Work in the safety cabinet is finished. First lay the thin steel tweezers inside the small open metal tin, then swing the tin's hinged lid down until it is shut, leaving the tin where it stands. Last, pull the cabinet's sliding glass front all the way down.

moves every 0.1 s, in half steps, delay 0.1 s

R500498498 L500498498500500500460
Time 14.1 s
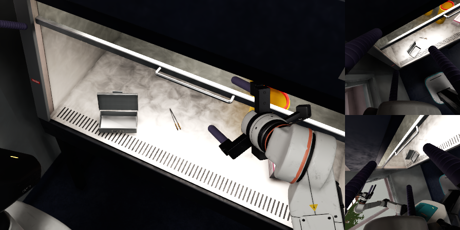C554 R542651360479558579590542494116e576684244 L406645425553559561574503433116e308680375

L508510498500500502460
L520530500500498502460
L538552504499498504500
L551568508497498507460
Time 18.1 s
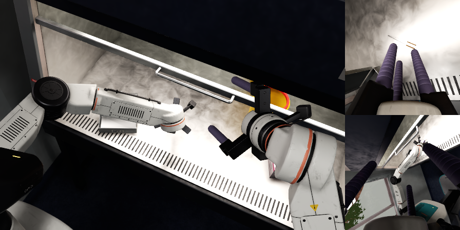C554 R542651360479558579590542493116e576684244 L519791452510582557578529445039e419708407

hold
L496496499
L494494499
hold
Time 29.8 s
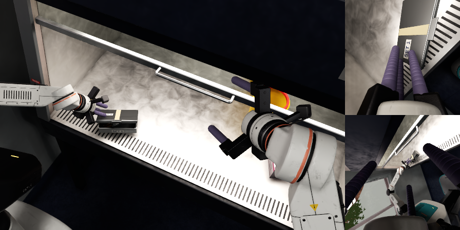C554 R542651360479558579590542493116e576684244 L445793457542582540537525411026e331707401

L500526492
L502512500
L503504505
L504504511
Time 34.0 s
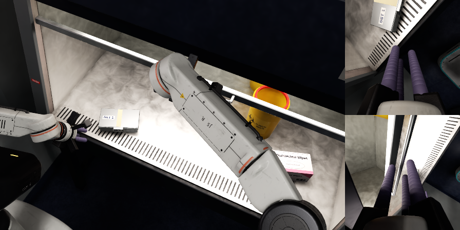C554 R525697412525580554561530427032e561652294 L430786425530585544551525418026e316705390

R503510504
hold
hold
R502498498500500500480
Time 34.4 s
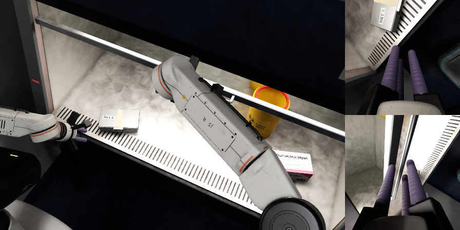C554 R525699413525580555561531427032e561653295 L430786425530585544551525418026e316705389

hold
hold
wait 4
R499498496500500500490
hold
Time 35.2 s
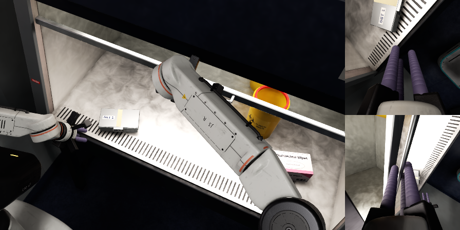C554 R526699413525580555561530427018e561652295 L430786425530585544551525418026e316705389

hold
hold
hold
R498522492
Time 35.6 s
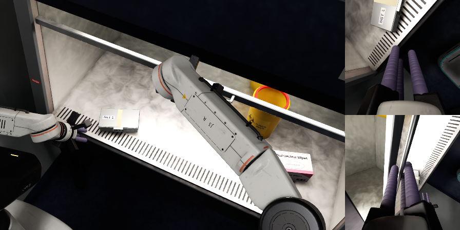C554 R526699413525580555561530427018e561652295 L430786425530585544551525418026e316705389

R496548489
R494586483
R492610479
R491620477
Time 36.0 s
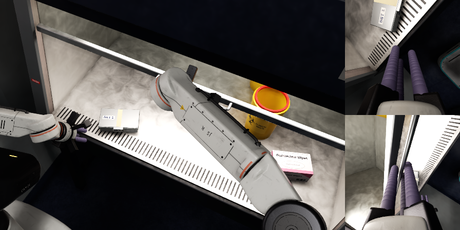C554 R525711411526578556561532428018e564657295 L429786425530585544551525418026e317705390

R491620477
R491618477
R491616477
R491616477
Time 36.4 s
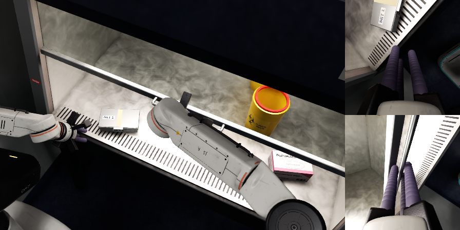C554 R523734408526578557561532428018e568664298 L430786425530585544551525418026e317705390

R491616477
R491618477
R491616477
R491616477
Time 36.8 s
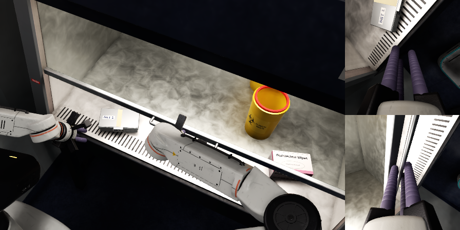C554 R521757404526578556561531428018e570673304 L430786425530585544551525418026e317705390

R492616479
R492616479
R494616479
R494616479
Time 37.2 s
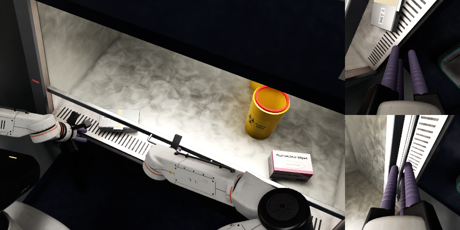C554 R520780400526578556561531428018e570683311 L430786425530585544551525418026e317705390

R494614479
R494604481
R494590483
R495568487
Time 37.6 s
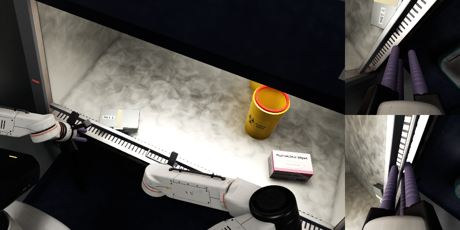C554 R518801397526579556561531427018e569696317 L430786425530585544551525418026e317705390

R498550490
R498536492
R498530492
R499522494
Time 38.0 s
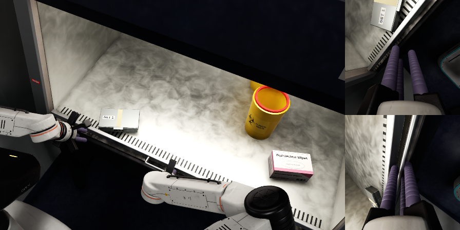C554 R517808396526579555561531427018e569701319 L429786425530585544551525418026e317705390

hold
hold
R501510496
R501514496
hold
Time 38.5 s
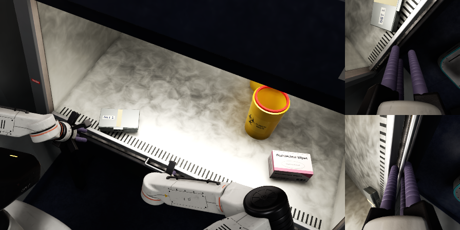C554 R517809396526579555561531427018e569701319 L429786425530585544551525418026e317705390

hold
hold
R501514496498500500514
R501514496498500500512
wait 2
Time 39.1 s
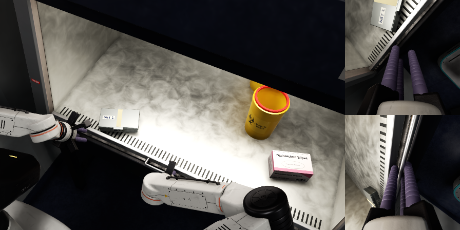C554 R517811395526580555561530427030e568702320 L429786425530585544551525418026e317706390

hold
R500500498
R497488495
R493466485
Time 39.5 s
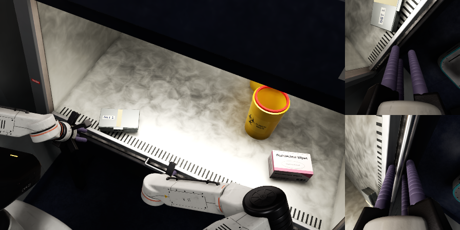C554 R517810395526580555561530427030e569702319 L430786425530585544551525418026e316705389

R485460466
R476474444
R469490429
R468498425
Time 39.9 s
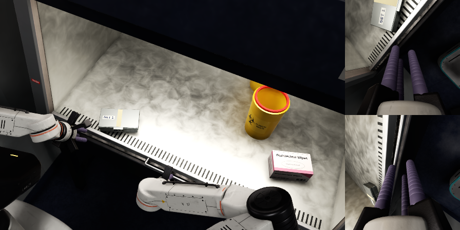C554 R512805384526580555562530427030e570698317 L430786425530585544551525418026e316705389

R470502437
R478502452
R488500470
R495500487
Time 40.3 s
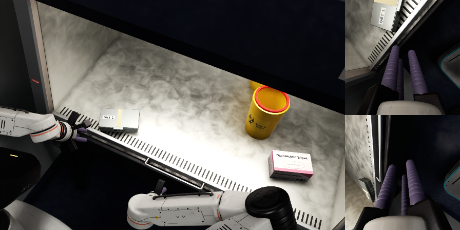C554 R507805374526580555561530427030e569699318 L430786425530585544551525418026e316705390

hold
hold
hold
hold
